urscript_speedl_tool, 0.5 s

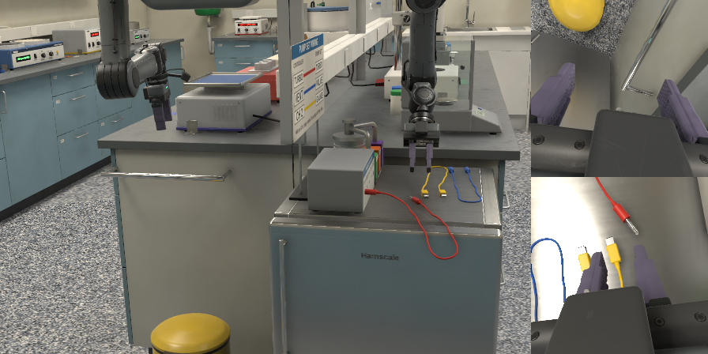R 396 487 1821, -15 72 -68, -98 -1 21, 32. L -330 408 2164, 8 99 7, 6 -7 100, 94. Base. Camera 562, -1 27 96, 100 3 0

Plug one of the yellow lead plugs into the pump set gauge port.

speedl(in_tool([-0.020, -0.011, -0.011, 0.13, 0.00, -0.13]), a=5) # right
rq_move(167) # right
speedl(in_tool([0.000, 0.000, 0.000, 0.00, 0.00, 0.00]), a=5) # left
rq_move(0) # left
set_base([0.000, 0.000, 0.000])
